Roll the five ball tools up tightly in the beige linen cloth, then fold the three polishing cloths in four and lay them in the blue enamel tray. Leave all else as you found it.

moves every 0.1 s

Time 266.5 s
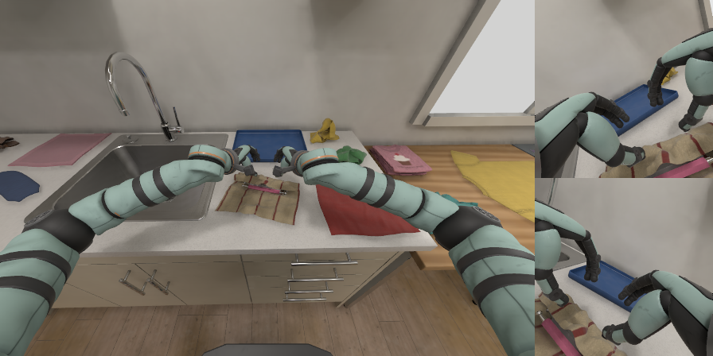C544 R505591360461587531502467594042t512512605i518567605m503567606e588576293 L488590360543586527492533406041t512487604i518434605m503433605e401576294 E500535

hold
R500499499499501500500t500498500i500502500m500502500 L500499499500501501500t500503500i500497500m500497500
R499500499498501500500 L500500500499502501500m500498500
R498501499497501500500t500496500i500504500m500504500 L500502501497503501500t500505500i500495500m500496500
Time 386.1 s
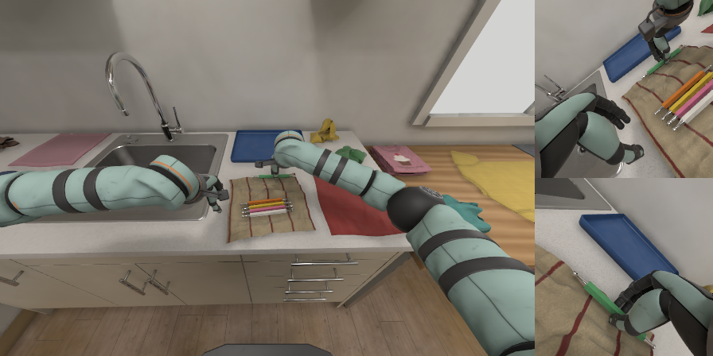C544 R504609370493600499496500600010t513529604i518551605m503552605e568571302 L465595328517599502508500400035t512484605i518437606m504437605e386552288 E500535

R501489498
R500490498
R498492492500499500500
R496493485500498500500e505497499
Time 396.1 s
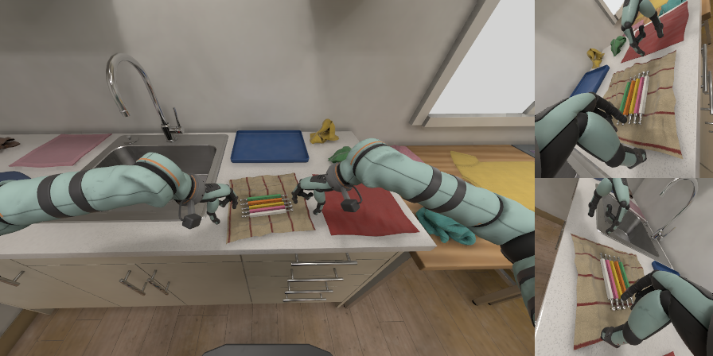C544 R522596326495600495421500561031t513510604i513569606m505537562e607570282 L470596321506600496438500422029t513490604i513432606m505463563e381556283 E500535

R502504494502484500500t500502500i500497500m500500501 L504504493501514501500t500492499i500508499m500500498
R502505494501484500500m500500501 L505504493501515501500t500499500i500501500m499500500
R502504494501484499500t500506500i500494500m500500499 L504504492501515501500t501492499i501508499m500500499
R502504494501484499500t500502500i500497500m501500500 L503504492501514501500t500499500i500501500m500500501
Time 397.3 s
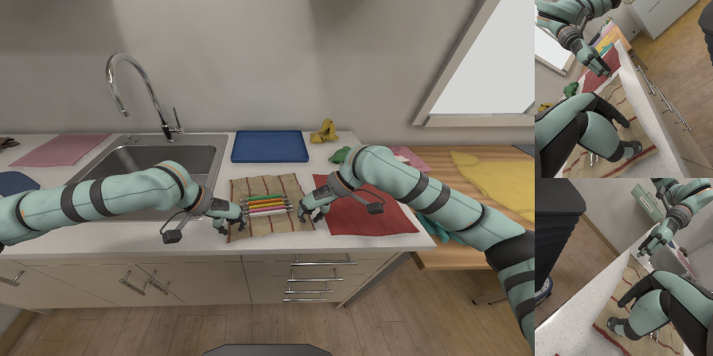C544 R525603319500600499400499496009t513524604i513554604m506536562e605576281 L474603312500600500404500473013t513479604i513442606m505464562e382562284 E500535

hold
hold
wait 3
L499499499
hold
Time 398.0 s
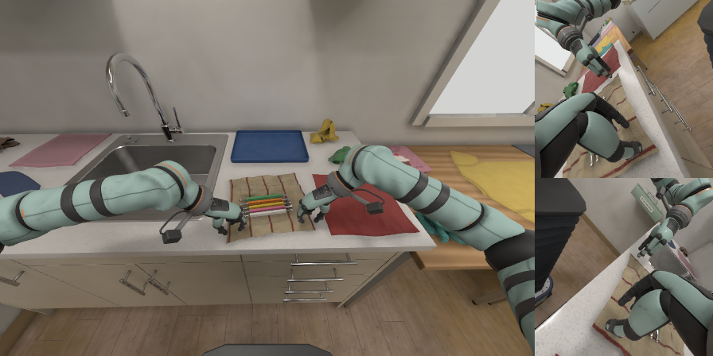C544 R525603319500600499400500496014t513520604i513558605m505536562e605576281 L474603312500600500404500474014t513480605i513442605m505464562e382562284 E500535

hold
hold
R500502498 L500502498
R500505497 L500505497
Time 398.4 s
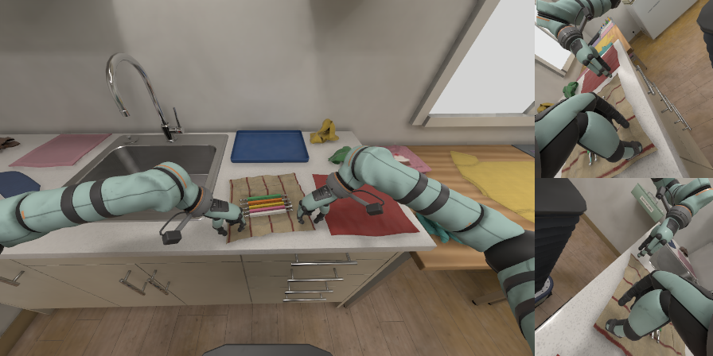C544 R525604319500600499400500496014t513520604i513558605m505536562e605577281 L474604312500600500404500473014t513480605i513442605m505464562e382562284 E500535

R500506496 L501506496
R500507497501501500500 L501506497500499500500t500499500
R500507497 L500506497
R500506497500501500500 L500506497
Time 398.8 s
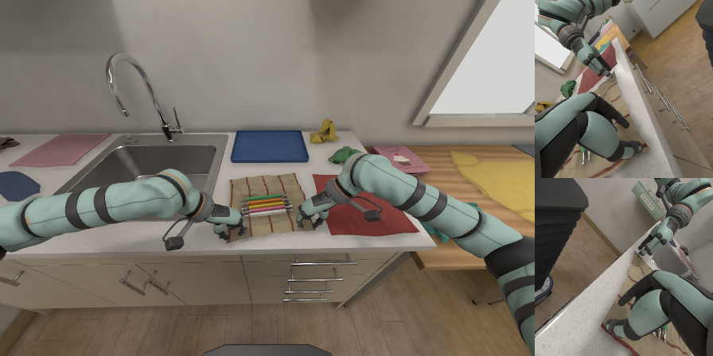C544 R525608318500600500400500497014t513520604i513558605m505536562e605579280 L474607311500600500404500473014t513479605i513442605m505464562e382564283 E500535

R500505497 L500506497
R500505498 L500505498
R500505499 L500505499
R500504499 L500505499
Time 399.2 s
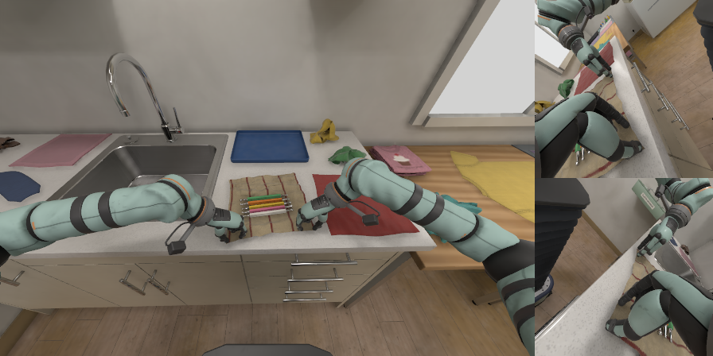C544 R525610318500600499400500498014t513520604i513558605m505536562e605581279 L474611311500600500404500473014t513479605i513442605m505464562e382566283 E500535

R500503499 L500503499
R500502499 L500502499
R500501499 L500501499
R500501499 L500501499
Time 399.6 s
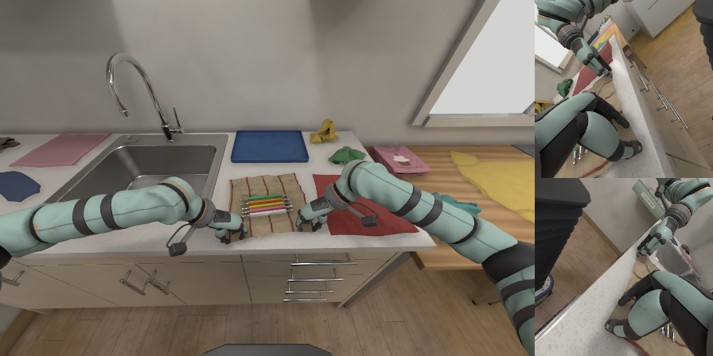C544 R525612318500600500400500498014t513520604i513558605m505536562e605581279 L474612311500600500404500473013t513479605i513442605m505464562e382567283 E500535

Rt500501500i499500500
Lt500501500
hold
Li500501500
Rt500502500i500498500 Lt501500500
R499501499t501506499i501495499m500500499 L501501500t501495499i501505499m500500499
R498501499t501513497i502488497m500500497 Lt501489497i502511497m500500498
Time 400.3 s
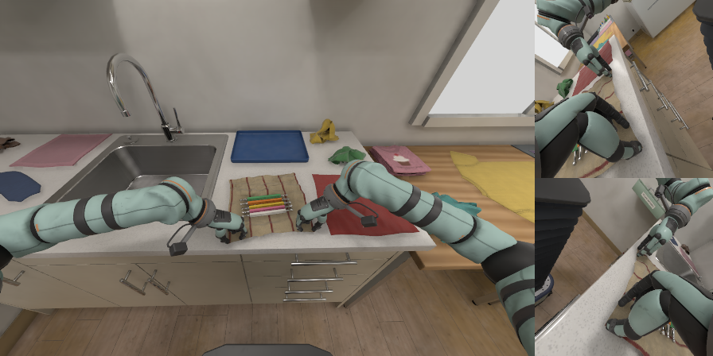C544 R524612318500600500400500498012t513522604i513556605m505536562e605582279 L474612311500600500404500473012t513478604i513443605m505464562e382568283 E500535

Rt502521493i503481493 L501501500t502481494i503518494m500500497
R498501500t503524490i504477490m500500497 L502500500t502476490i503523490m500500497
R498499499t502519492i503483492m500500497 Lt502479490i503520490m500500497
R498498498t502518492i503483492 L502498499t502481491m500500497
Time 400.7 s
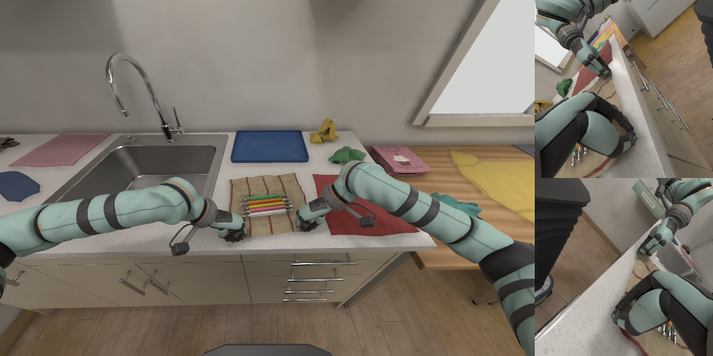C544 R524612318500600499400500498000t513534601i514545602m505536559e605582279 L475612311500600500404500473000t514466601i517455602m505464559e383568283 E500535

Rt503519491i504482491m500500497 Lt502483492i501515492
R499499499t503520490i504480490 L501499499t504486494i501513493m500500497
R498499499i504481490m500500497 L502499500t502509505i497490505m500500506
R498499499t503521490i504480489 Lt503507504i498493504m500500506
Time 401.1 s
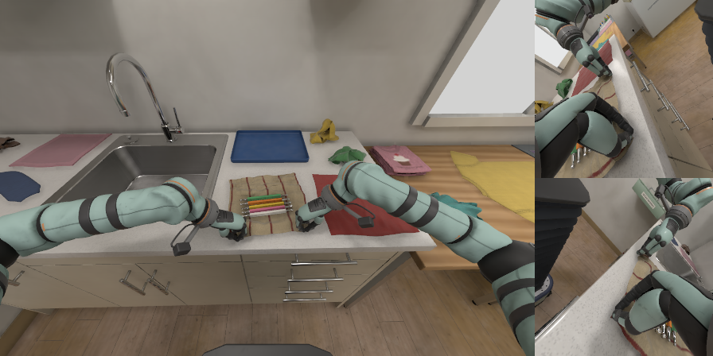C544 R523612317500600500400500498000t513535602i514545603m505537556e604582279 L476612311500600500404500473000t510462600i516458601m505464556e384568284 E500535

R498499499i504479489 L502498500i498496503
Rt504522489i505478488m500501498 Lt502494499i500503499
R498500500t504523488i505477487 L502500499t503481493i503516493m500500498
Ri505476486 L502500499t504472486i505525485m500500497
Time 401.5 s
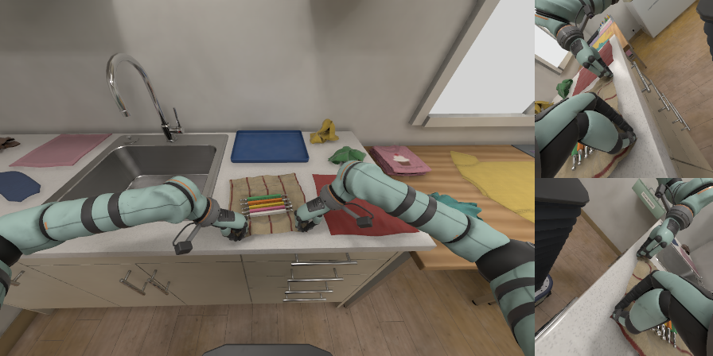C544 R522612318500600500400500498000t512536602i514545603m505537553e604582280 L476612312500600500404500473000t513464603i514456604m505464562e384568285 E500535

R499500499 Lt504475486
Rt504524487 Lm500500497
Li505523486
Lt504506503i499496502m500500504
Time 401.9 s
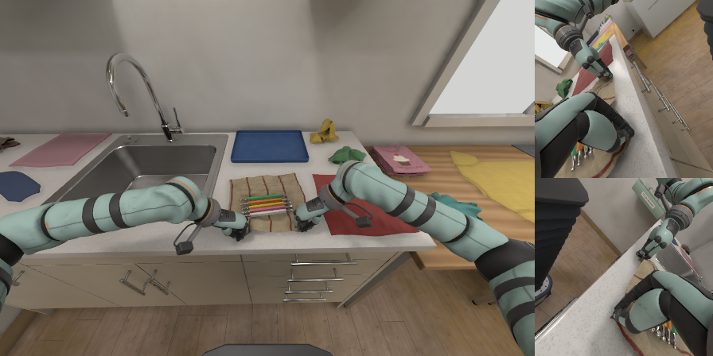C544 R522612318500600499400500498000t512536602i514544603m505538552e603582280 L477612312500600500404500473000t508455599i516465599m505463558e384568285 E500535

Lt504508506i498490506
Li498492505
Lt506503503i499497502
Lt506500502i500499501
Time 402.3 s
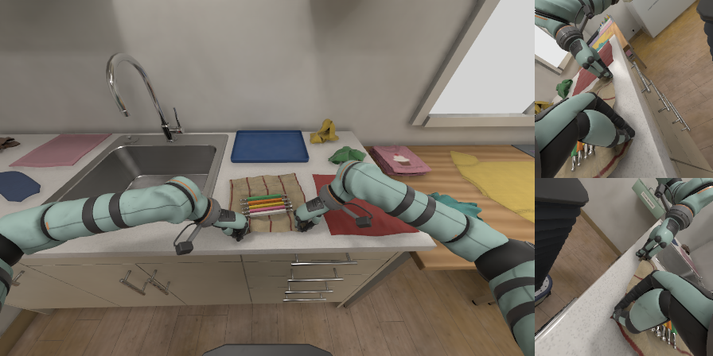C544 R522612318500600500400500498000t512536602i514544603m505538552e603582280 L477612312500600500404500473000t507459603i515460604m505463562e384568285 E500535

Li500500501
R500499499 L500499500
R500496500 L500497500i500501500
R500493501 L499493501t507487496i501511495m500502499
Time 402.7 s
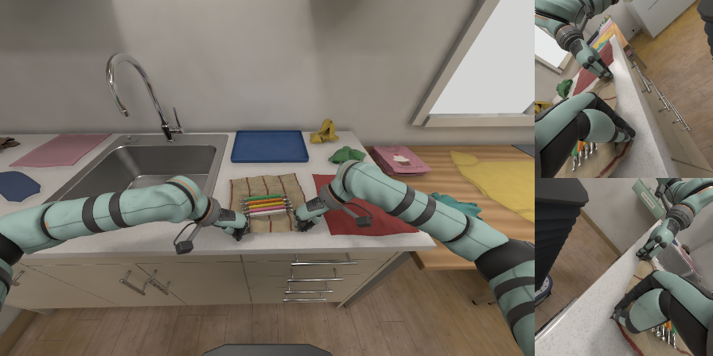C544 R522612318500600499400500498000t512536602i514544603m505538552e603582280 L477612312500600500404500473000t507460604i515461604m505462563e384568285 E500535

R499492501 L499491501t509475489i504521488m500501497
R500494500 Lt510468482i505527481m500500497
L500497499i504524483m500500497
Li504520485
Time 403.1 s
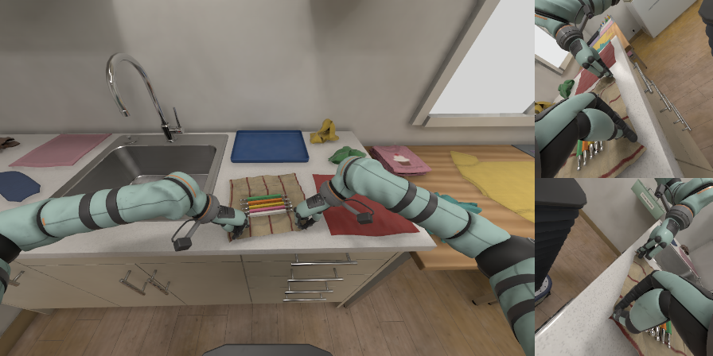C544 R522610318500600499400500498000t512536602i514544603m505538552e603580281 L476610312500600500404500473000t507451601i517472599m505459560e384567285 E500535

Lt510477486i503515488m500500498
Lt510479487i502510492m500501498
Lt506512505i497481510m500502499
Lt505515504m500504501
Li498483508m500504502
